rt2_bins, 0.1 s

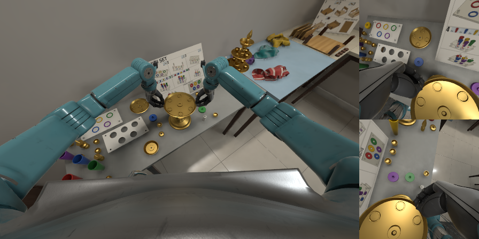R 505 -108 181, 1 68 -74, -1 -74 -68, 0, tips 17 56 118, 24 65 125, 7 64 125. L 508 59 181, -1 -68 -74, 0 -74 68, 0, tips 17 -55 118, 24 -63 125, 7 -64 124. Base. Head -3 59. Camera 96 -3 681, 52 -3 -85, -5 -100 0

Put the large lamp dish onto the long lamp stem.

0 128 128 126 128 128 128 255 128 128 128 128 128 128 128 128 128 128 128 126 128 128 128 255 128 128 128 128 128 128 128 128 128 128 128 128 128 128
